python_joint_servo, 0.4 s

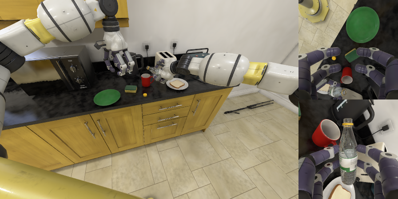R joints 99 16 -102 80 59 -32 82, 994 111 1031, 68 53 -51, 67 -15 73, 51, tips 29 -38 234, 29 39 234, -29 38 234, -29 -39 234. L joints 108 39 -87 84 -77 106 107, 751 342 1125, 0 0 -100, 50 87 0, 45, tips 29 36 211, 29 -35 211, -29 -35 211, -29 35 211. Torso joints 576. Camera 153 17 1449, 74 15 -66, 20 -98 0
right.servo_j([1.727, 0.281, -1.784, 1.394, 1.026, -0.564, 1.428])
right.gripper.move(0.051)
right.move_thumb(0.029, -0.038, 0.234)
right.move_index(0.029, 0.039, 0.234)
right.move_middle(-0.029, 0.038, 0.234)
right.move_ring(-0.029, -0.039, 0.234)
left.servo_j([1.887, 0.682, -1.513, 1.464, -1.345, 1.847, 1.873])
left.gripper.move(0.045)
left.move_thumb(0.029, 0.036, 0.211)
left.move_index(0.029, -0.035, 0.211)
left.move_middle(-0.029, -0.035, 0.211)
left.move_ring(-0.029, 0.035, 0.211)
torso.move(0.576)

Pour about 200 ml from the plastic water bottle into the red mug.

right.servo_j([1.779, 0.242, -1.845, 1.402, 0.981, -0.673, 1.371])
right.gripper.move(0.036)
right.move_thumb(0.029, -0.018, 0.228)
right.move_index(0.029, 0.011, 0.225)
right.move_middle(-0.029, 0.010, 0.225)
right.move_ring(-0.029, -0.011, 0.225)
left.servo_j([1.887, 0.682, -1.512, 1.465, -1.345, 1.847, 1.873])
left.move_thumb(0.029, 0.036, 0.210)
left.move_index(0.029, -0.036, 0.211)
left.move_middle(-0.029, -0.036, 0.211)
left.move_ring(-0.029, 0.036, 0.210)
